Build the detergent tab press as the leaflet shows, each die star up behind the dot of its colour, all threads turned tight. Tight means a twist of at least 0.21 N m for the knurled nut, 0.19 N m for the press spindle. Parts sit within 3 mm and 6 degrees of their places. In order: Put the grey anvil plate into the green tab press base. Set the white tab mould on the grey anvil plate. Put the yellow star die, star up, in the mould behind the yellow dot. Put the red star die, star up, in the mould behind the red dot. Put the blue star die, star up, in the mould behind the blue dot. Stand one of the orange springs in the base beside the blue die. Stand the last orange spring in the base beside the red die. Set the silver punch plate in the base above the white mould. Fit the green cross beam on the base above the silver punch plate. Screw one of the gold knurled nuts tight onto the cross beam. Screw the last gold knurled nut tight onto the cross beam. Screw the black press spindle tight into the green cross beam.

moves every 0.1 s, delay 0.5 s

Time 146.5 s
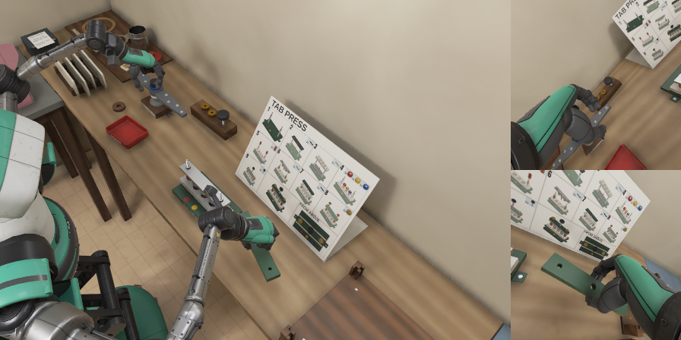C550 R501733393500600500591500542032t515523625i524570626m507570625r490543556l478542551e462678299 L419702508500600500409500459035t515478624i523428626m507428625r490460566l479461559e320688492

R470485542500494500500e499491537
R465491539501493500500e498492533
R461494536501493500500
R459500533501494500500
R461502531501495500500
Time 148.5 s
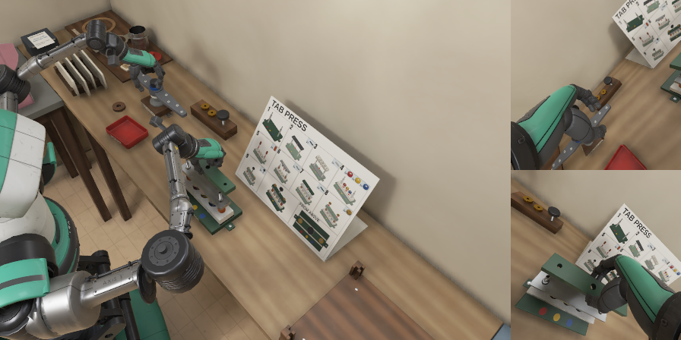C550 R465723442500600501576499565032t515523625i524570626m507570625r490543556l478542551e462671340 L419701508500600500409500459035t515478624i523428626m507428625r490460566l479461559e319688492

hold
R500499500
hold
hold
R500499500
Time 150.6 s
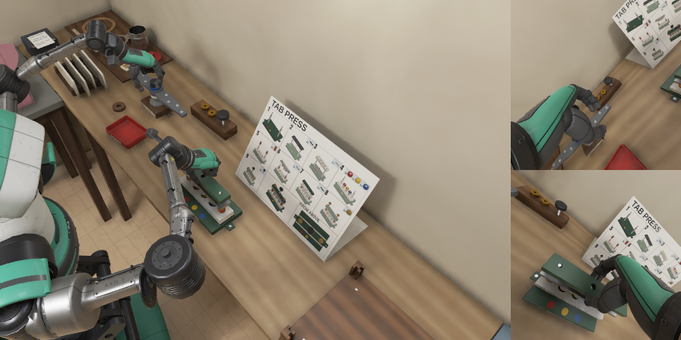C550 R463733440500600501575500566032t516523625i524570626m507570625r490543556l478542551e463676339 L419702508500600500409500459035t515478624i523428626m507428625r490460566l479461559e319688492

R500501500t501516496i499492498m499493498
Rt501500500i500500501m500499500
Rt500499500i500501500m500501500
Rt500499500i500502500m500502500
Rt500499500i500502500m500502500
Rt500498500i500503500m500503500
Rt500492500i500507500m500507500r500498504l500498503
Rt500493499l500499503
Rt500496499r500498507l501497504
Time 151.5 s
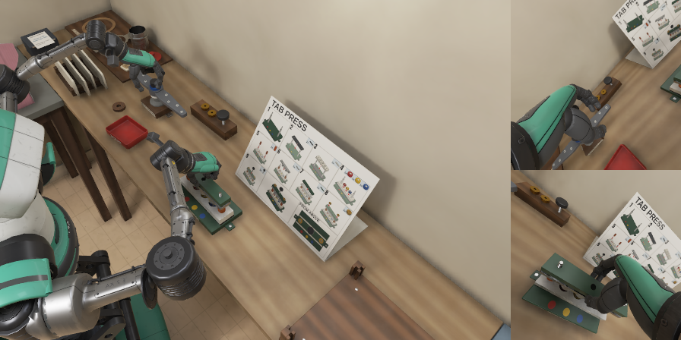C550 R463735440500600501575499566036t516520625i524571626m507571626r490543556l478542551e463677340 L418702508500600500409500459035t515478624i523428626m507428625r490460566l479461559e319688492

Rr500500504l501499505
Rr500500504l500500503
Rt499501500r500500502l500500503
R500496499r500500502
R500490499r500500502
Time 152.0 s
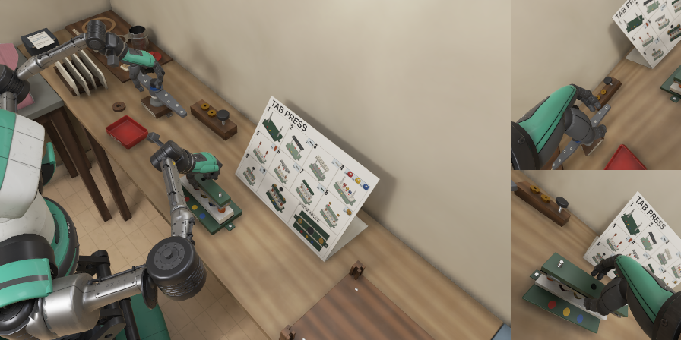C550 R463735440500600501575500566050t516514624i524579626m507579626r490541559l478541553e463677340 L418702508500600500409500459035t515478624i523428626m507428625r490460566l479461559e319688492

R500486500l501500501e498490500
R500485500r500499501
R499489500
R500495500
hold
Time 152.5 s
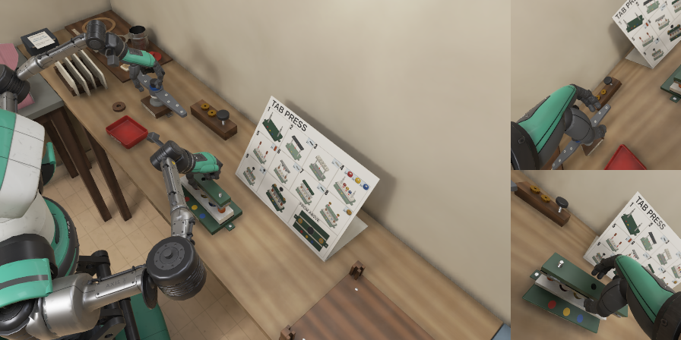C550 R463734440500600501575499566050t515514624i524579626m507579626r490541565l478539558e463676339 L419702508500600500409500459035t515478624i523428626m507428625r490460566l479461559e319688492

hold
hold
hold
hold
R500500499
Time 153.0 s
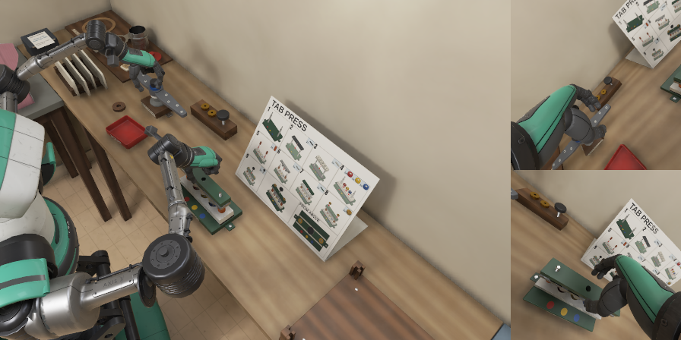C550 R463729440500600501575499566050t515514624i524579626m507579626r490540566l479539559e463673339 L418702508500600500409500459035t515478624i523428626m507428625r490460566l479461559e320688492

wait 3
R502490493500501500500 L504497504500498500500t500505500i500495500m500495500
R505481484 L510498510500495500500
R511480470500502500500 L519511517500492500500
R515485457499503500500 L526527523500489500500
R517487450499504500500e501494450 L529536526501487500500
R518488449500504500500e498497448 L529537526501487500500
R517490449500504500500e495501448 L528537526501488499500
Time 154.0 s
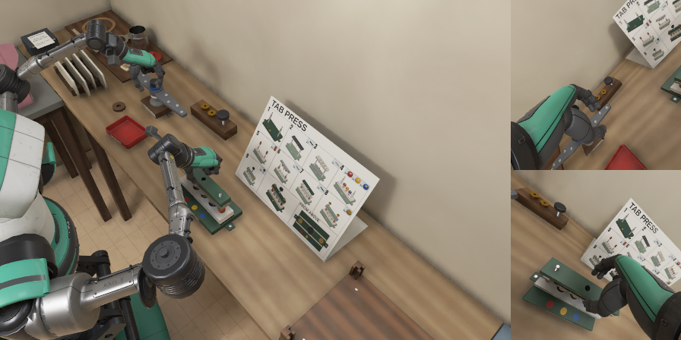C550 R463726438500600501576499565050t515514624i524579626m507579626r490540566l479539559e463672336 L420701510500600499410500457040t515480624i523426626m507426625r490460566l479461559e322687493

R517491448499504500500e491502450 L528538526501487499500
R518490449499503500500 L528538526501487499500
R518490449499503500500 L528539526500488500500e534498504
R518490449499504500500 L528537526500488499500
R517490449499504500500 L527535525501488499500
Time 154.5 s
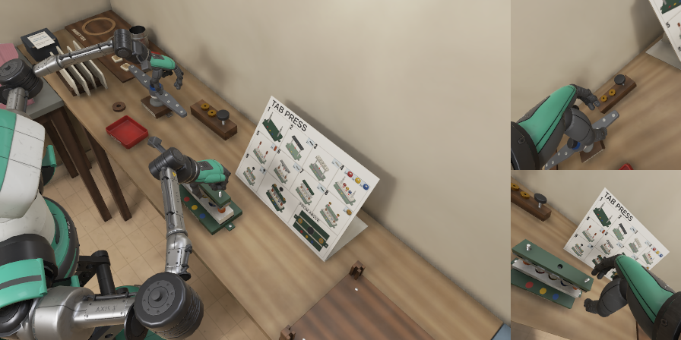C550 R471719414500600502580499561050t515514624i524579626m507579626r490540566l479539559e463671310 L434717522499600499420499440045t515483624i523423626m507423625r490460566l479461559e333685496

R517491448499503501500 L522530520501490500500
R518491449499503501500 L516522515501492499500
R517491449499504500500 L508512508
R516490449499504500500
R516490449499504500500 L500499500501500500500
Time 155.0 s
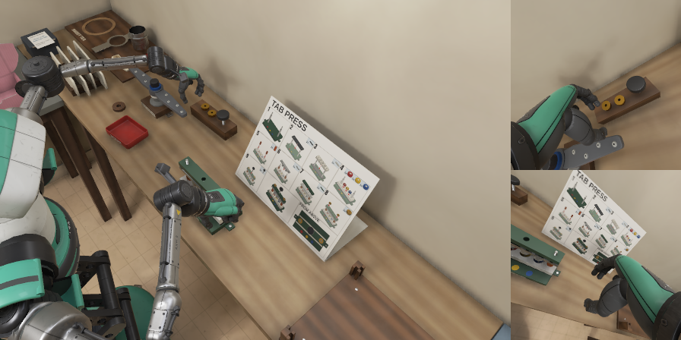C550 R481713387501600501584499555050t515514624i524579626m507579626r490540566l479539559e454675285 L449737536500600499436499423045t515483624i523423626m507423625r490460566l479461559e352686497

R517490449500504500500
R518491449500504500500
R518491449499504500500
R517491450499503500500
R516491452499503500500
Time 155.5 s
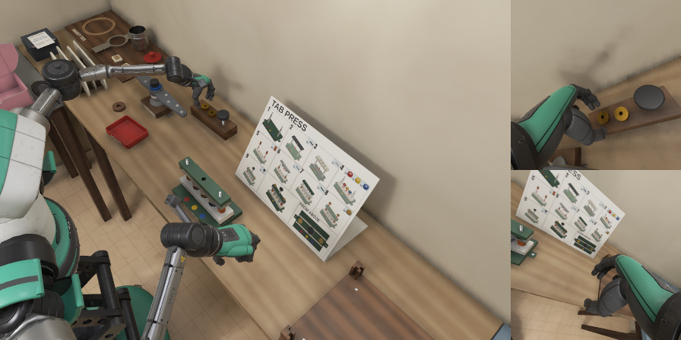C550 R490708359500600500587500549050t515514624i524579626m507579626r490540566l479539559e439682267 L454745541500600499443500418045t515483624i523423626m507423625r490460566l479461559e359687497

R513492460500503500500
R510494471500502500500
R505497485
R501499495499501500500
hold
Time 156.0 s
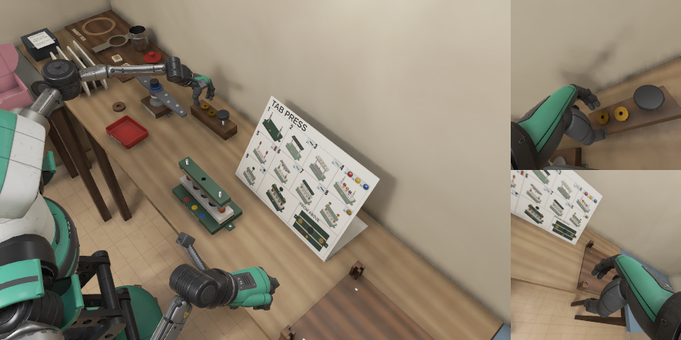C550 R499703332500600500590500544050t515514624i524579626m507579626r490540566l479539559e427687258 L454745541500600500443500418045t515483624i523423626m507423625r490460566l479461559e359687497

hold
L500506502
L501513504
L502517504
L501515502
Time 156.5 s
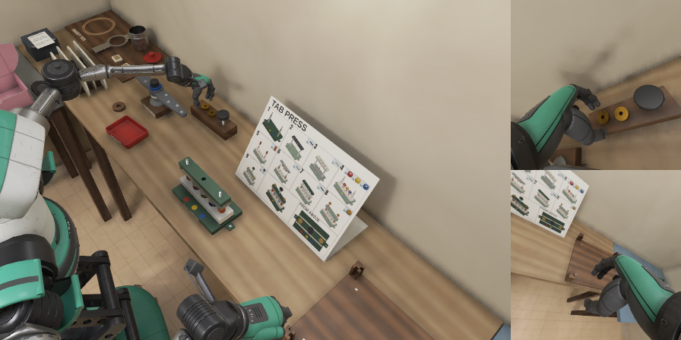C550 R502702321500600500591500541050t515514624i524579626m507579626r490540566l479539559e424688257 L454745541500600500443500418045t515483624i523423626m507423625r490460566l479461559e359687497

L500509500
R500499500
hold
Lt500496500i500504500m500503500
Lt500493500i500506500m500505500
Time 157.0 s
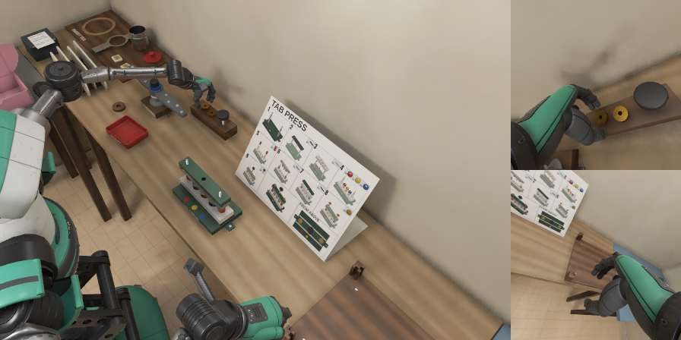C550 R502702321500600500591500541050t515514624i524579626m507579626r490540566l479539559e425688257 L455751543500600500443500418045t515483624i523423626m507423625r490460566l479461559e360689497

Li500506500
Lt500495500i500506500m500505500
Lt500496500i500506500m500505500
Lt500496500i500506500m500505500
Lt500496500i500506500m500505500
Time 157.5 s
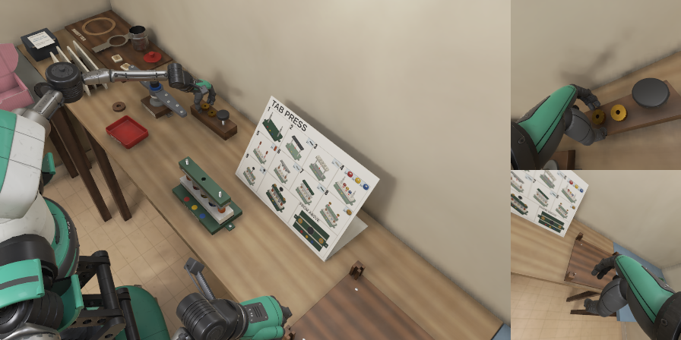C550 R502701321500600500591500541050t515514624i524579626m507579626r490540566l479539559e425688257 L455752542500600500443500418041t515481624i523426626m507425625r490460566l479461559e360689497

Lt501500500i500501499m500505500
Li500500499m500505500
Lt501492498i500505499m499502499
Lt501481495i499511498m499505497r500500497l500499498
Lt501481495l501500497
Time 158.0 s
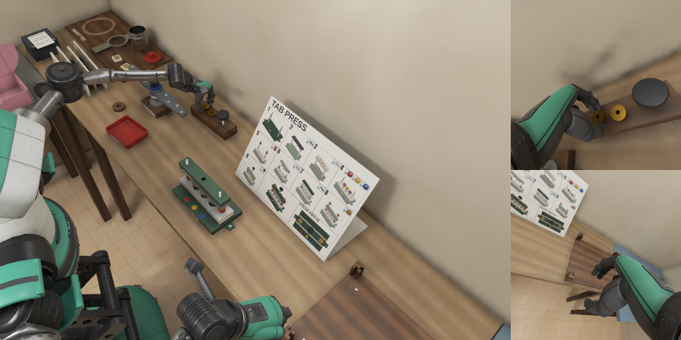C550 R502701321500600500591500541050t515514624i524579626m507579626r490540566l479539559e425688257 L455752542500600500443500418025t515474625i524434626m507433625r490460566l479461559e360689497

Lt502480494i498511496m500507497r500500497l501500497
Lt503480494i498513496r500500497l501500498
Lt503479494m500508497r500500497l500500498
Lr500500497l500500498
Lt503478493i497513496r500500497l500500498
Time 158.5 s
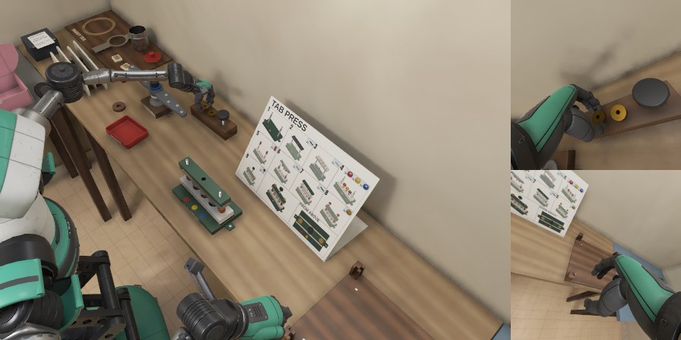C550 R502701321500600500591500541050t515514624i524579626m507579626r490540566l479539559e425688257 L455752542500600500443500418022t514472624i524436626m506436625r490460565l479461558e360689497

L500498499l500499498
L499490494t503477492i497514495m500509496r500499497l500499498
L499480486i497515495
L498476471500501500500t504476492l500499499
L496477458500502500500t504475491i497516494m500510496r499499499l500499499
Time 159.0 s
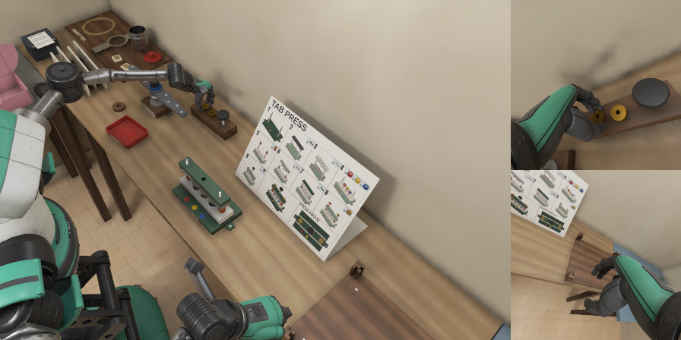C550 R502701321500600500591500541050t515514624i524579626m507579626r490540566l479539559e425688257 L455752542500600500443500418021t514472624i525436626m506436625r490460560l479461554e360689497

L496479451500502500500t504472490i497517494m499511496e487493501
L497481449500502500500r500499499l500499499e490492500
Re500501499 L497482449r500498499e494493499
L496482449499502501500e496495500
L496484449499502501500e499495500
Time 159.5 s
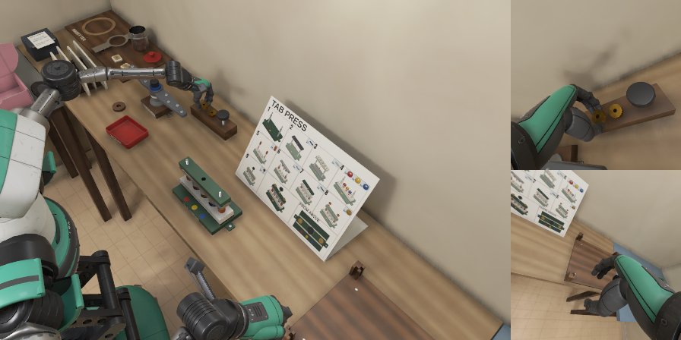C550 R502701321500600500591500541050t515514624i524579626m507579626r490540566l479539559e425688257 L454744533500600500443500418021t514472624i524436626m506436624r490459557l479459552e355687497

L497482449500502500500
L497483449500502501500
L497483448499502501500
L497483448499502501500
L497484449500503500500e516489497
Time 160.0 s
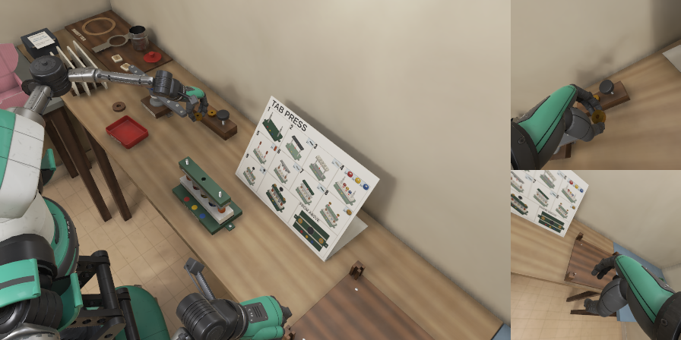C550 R502701321500600500591500541050t515514624i524579626m507579626r490540566l479539559e425688257 L452734506500600500440500420020t514472624i523436626m505437624r490457556l478458551e352684497

L497485448e518487497
L496488451499502501500e522488495
L497498464
L499506479500501500500
L499507491
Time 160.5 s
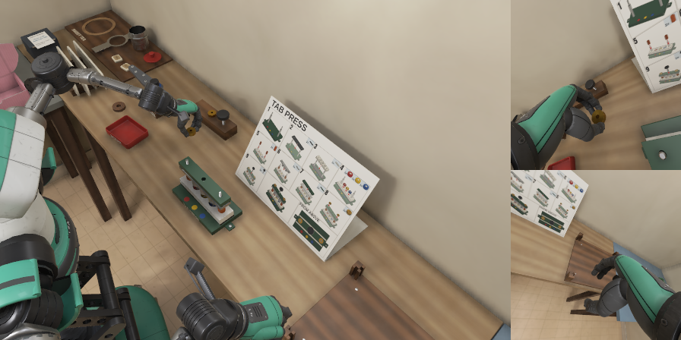C550 R502701321500600500591500541050t515514624i524579626m507579626r490540566l479539559e425688257 L450725479500600501437501422020t514472624i523436626m505437624r490457556l478458551e358680496

L500502498
L500500500i498518494m501509497
hold
L500500499
L502503494
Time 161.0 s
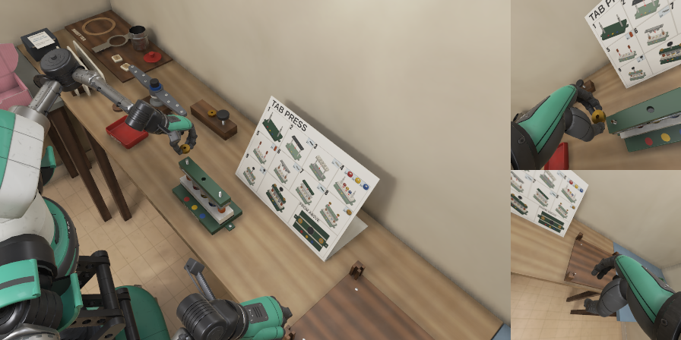C550 R502702321500600500591500541050t515514624i524579626m507579626r490540566l479539559e425688257 L449724460500600501435501424020t514472624i523436626m505437624r490457556l478458551e365677494

L505505489
L504504492
L501501497
hold
hold
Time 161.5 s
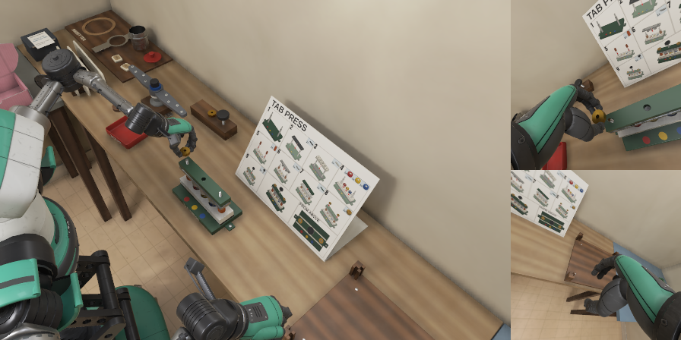C550 R502701321500600500591500541050t515514624i524579626m507579626r490540566l479539559e425688257 L449724459500600500435500424020t514472624i525436626m506436625r490457556l478458551e366677494

L499502500
L499504500
L500505500
L500505500
hold
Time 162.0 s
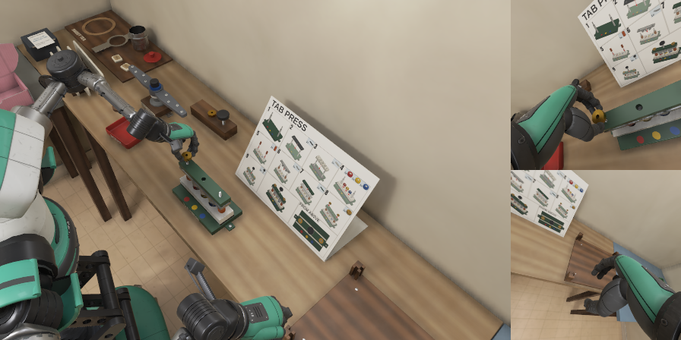C550 R502701321500600500591500541050t515514624i524579626m507579626r490540566l479539559e425688257 L450726457500600500435500424020t514472624i525436626m506436625r490457556l478458551e368677494

Lt506473490i496518493m499510496
L500500500
hold
L500500500
L500504500
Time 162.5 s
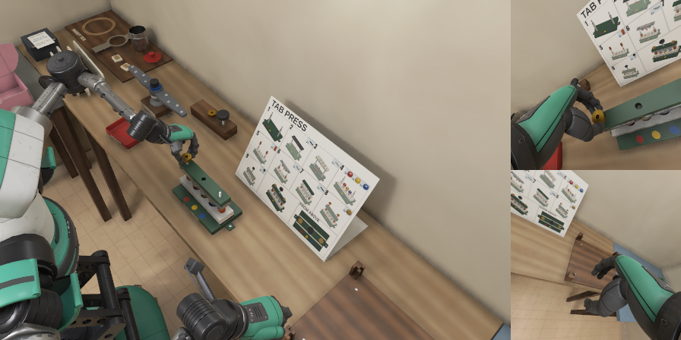C550 R502701321500600500591500541050t515514624i524579626m507579626r490540566l479539559e425688257 L450728456500600500435500424020t513472624i525436626m506436625r490457556l478458551e368678494

L500507500
L500506500
hold
hold
L500502500499522501500t503474491m501508497e478502506
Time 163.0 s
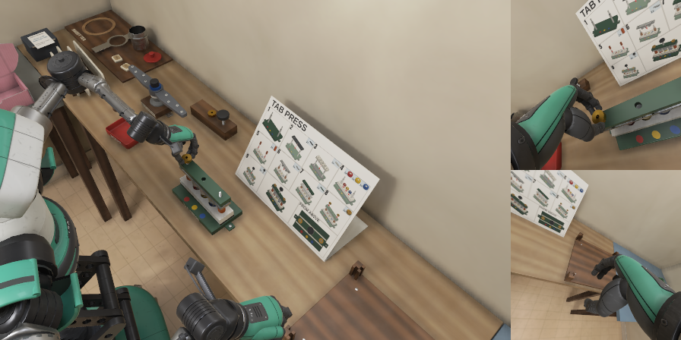C550 R502701321500600500591500541050t515514624i524579626m507579626r490540566l479539559e425688257 L450728456500600500435500424020t515472624i523436626m505437625r490457556l478458551e369678494

L500502499499545501500t503476492i498516494m501506497
L499501499499554501500t503478493i498515495m501505498
L499502499500554500500t503479494i498514495m500505498
L499502498500552500500t503481494
L499501498499549500500i498514495m500505498e487505501
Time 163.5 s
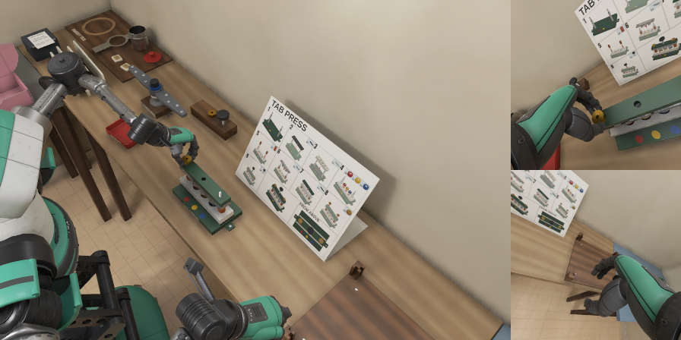C550 R502701321500600500591500541050t515514624i524579626m507579626r490540566l479539559e425688257 L450730456500600500432500427020t515472624i523437626m505437625r490457556l478458551e365679495

L499502499499548500500t503482495
L499502499499548500500i498513496m500505499
L499501499499549500500t503483495m500504499
L498501499499552500500e527503498
L499501499499554500500
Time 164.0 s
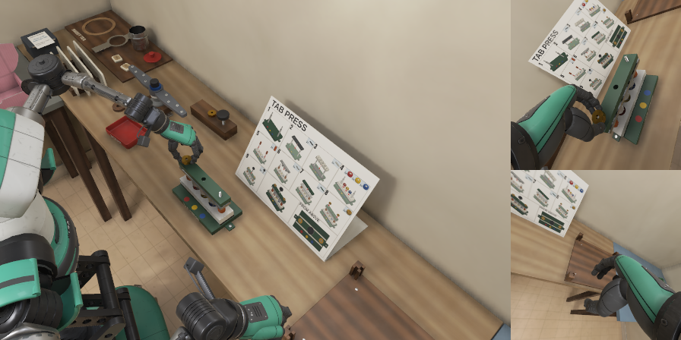C550 R502701321500600500591500541050t515514624i524579626m507579626r490540566l479539559e425688257 L450730456499600500401499512021t514472624i524436625m506436625r490457556l478458551e350684497

L499501499500555500500
L498501499500555500500e546501488
L499501500500555501500
L499501500500555501500
L499501500500555501500e543498478
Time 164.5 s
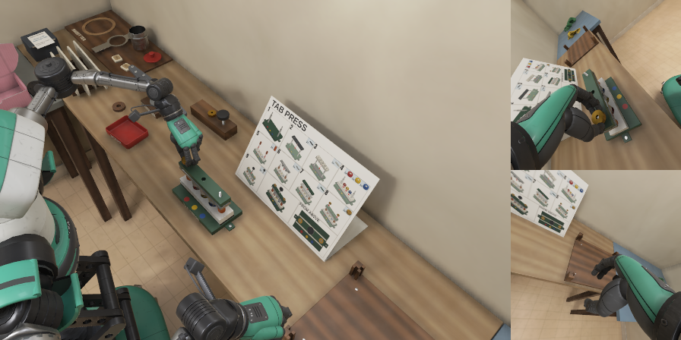C550 R502701321500600500591500541050t515514624i524579626m507579626r490540566l479539559e425689257 L450730456500600500449500586021t514472624i524437625m506436625r490457556l478458551e361686496

L499501500500545501500
L499500500500523501500
L499500500500507500500
hold
hold
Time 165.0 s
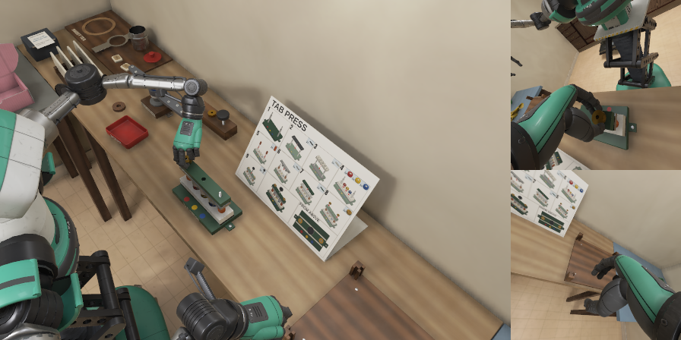C550 R502701321500600500591500541050t515514624i524579626m507579626r490540566l479539559e425688257 L449730456500600499545500589021t514473624i524437625m506437625r490457556l478458551e385686487

Lt502490498i499507498m500501500
L500501501500501500500t500499500i500501500m500501500
Lt500501500i500499500m500499500
L500501501500496500500t500501500i500499500m500498500
L500501501501477500500t500502500i500498500m500497500
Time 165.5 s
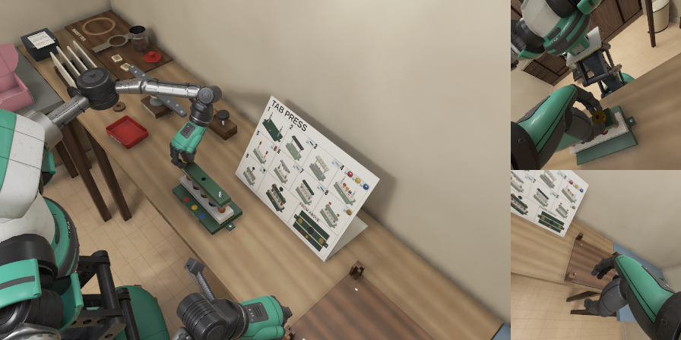C550 R502701321500600500591500541050t515514624i524579626m507579626r490540566l479539559e425688257 L449730456500600499570501571021t514473624i524437625m506437625r490457556l478458551e389686485

L499500501500457500500t500502500i500497500m500497500e469500518
L499500500500446500500t500505500i499492500m500494500r500501502l500501501
L499499500500443500500t501503500i500494500r500502506l501502505
L499499499499443499500t501501500r500501504l500501504e448499518
L500499499499444499500r500503504l501502504
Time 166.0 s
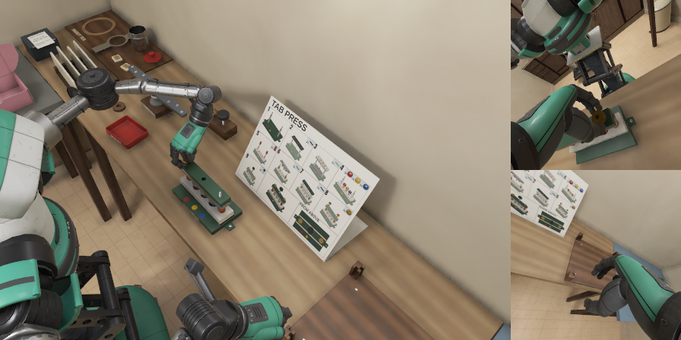C550 R502702321500600500591500541050t515514624i524579626m507579626r490540566l479539559e425688257 L450730456500600500560500580026t514475625i524435626m506434625r490457556l478458551e387686486

L500500499500444499500r500502504l501502503
L500499499500444499500l501501503
L499499499499447499500e468494502
L500498499499451499500r500500502l500500501
L501499499500453499500l500500501
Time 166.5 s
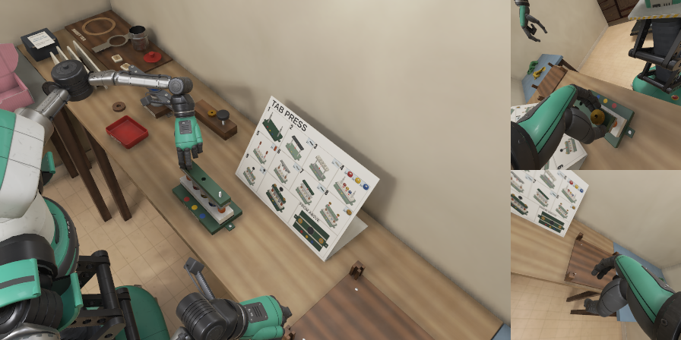C550 R502702321500600500591500541050t515514624i524579626m507579626r490540566l479539559e425689257 L449731457499600500464499593035t515479625i524428626m506429625r490459561l478460555e363686496

L501500500500453500500r500499501l500500501
L501499500500452500500r500499501
L500499500501449500500e525490498
L500499500501445500500t500495500i500505500m501503500
L501499500501444500500t500494500i500506500m501504501e549486490
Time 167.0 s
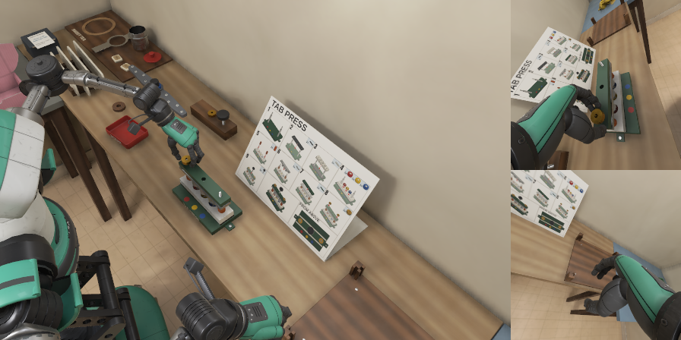C550 R502701321500600500591500541050t515514624i524579626m507579626r490540566l479539559e425688257 L449730456499600499403499524035t515479625i524428626m506429625r490461565l479461558e349684497

L501500500501444500500i500507500m500504501
L501500500501444500500t500495500i500507500m500505500e554489481
Re501501500 L500501499500443501500t500500499i499507500m500506500e550479475
L500500500500443502500i499501499m500506499e544467469
L499499500501451502500t501494499i499504499m500503499e533466470
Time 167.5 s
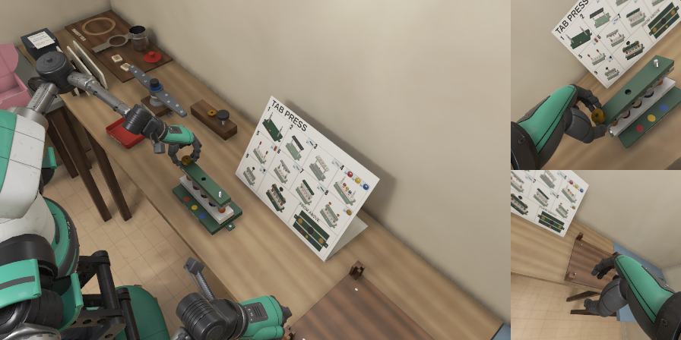C550 R502701321500600500591500541050t515514624i524579626m507579626r490540566l479539559e425688257 L449730456500600499424499435029t515475625i524432626m507431625r490460566l479461559e364679495

L498498499501472501500t501486497i499506498m499505497r500500498l500499498
L498498499500490500500t502481495i499510497m499508496r500500497l501500497
Lt501482495m499509496r500500497l501499497
Li498510497m500509496r500500497l501499497
L499499500500507501500r500500497e496489498
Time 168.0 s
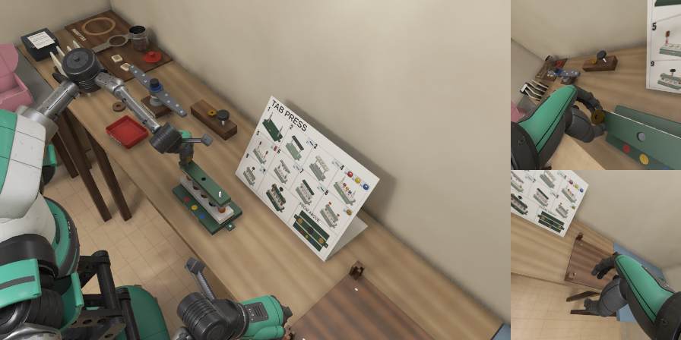C550 R502702321500600499591500541050t515514624i524579626m507579626r490540566l479539559e425688257 L450731456500600499514499401023t515474624i524437626m507435626r490460566l479461559e387667482

L499499500500528501500r500500497l500500498e483484504
L499499499500547500500r500500497l500500498
L498499499500555500500
L498499500500556500500r500499497l500499498
L498499500500557500500
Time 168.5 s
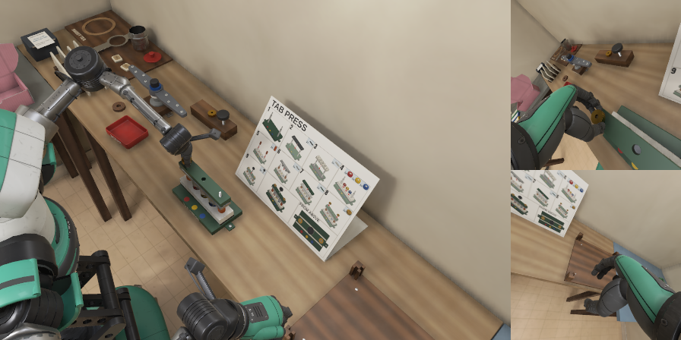C550 R502702321500600500591500541050t515514624i524579626m507579626r490540566l479539559e425688257 L450730456500600500520500402021t515472624i524438626m506435625r490460561l479460555e388664480

L498499499500557500500e447520520
L498500499500555500500t499483495r499499499l500499499
L498500500500554500500
L498500500500550499500
L499500500499547499500r500499499e482512503
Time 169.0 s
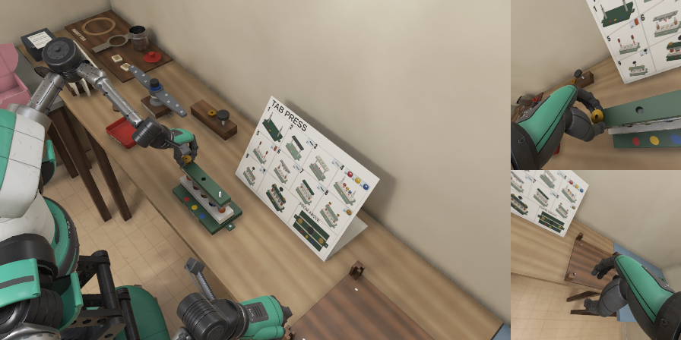C550 R502702321500600500591500541050t515514624i524579626m507579626r490540566l479539559e425688257 L450730456499600499431499427021t516472624i524437626m507435625r490459557l479459552e367667491

L499500500499546500500
L499499500499545500500
L499499501499546500500e513512502
L499499501500550500500
L499499500500554499500
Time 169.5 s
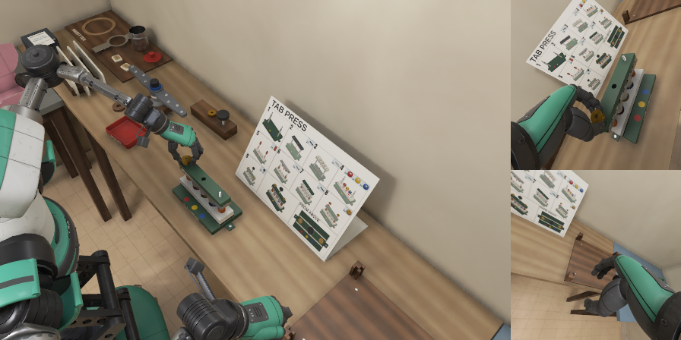C550 R502701321500600500591500541050t515514624i524579626m507579626r490540566l479539559e425688257 L449730456499600500401499513021t514471624i524437626m507434625r490458556l478458551e349675496

L500499500499556500500
L500499500499557500500
L500499500499557500500e549501485
L500499500500556500500t500488497i499507498m500507498
L500499500501556500500t500497499i500502499m500502499e545498478
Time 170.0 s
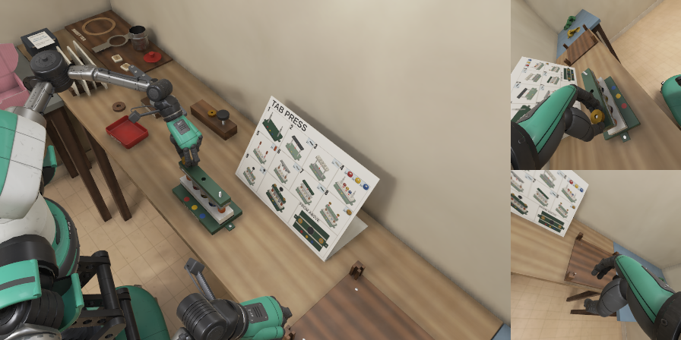C550 R502701321500600500591500541050t515514624i524579626m507579626r490540566l479539559e425689257 L449730456500600500449499586021t514471624i524437626m506434625r490458556l478458551e359680496

L500499499501545500500t500501500i500499500m500499500
L500499499501505500500i500498500m500498500
L500500500501466500500t499500500i500498500m500497500e474500514
L498500501501448500500t499501500i500497500m500497500
L498499501500444500500t500505500i500492500m500494500r500501502l500501501e453497519
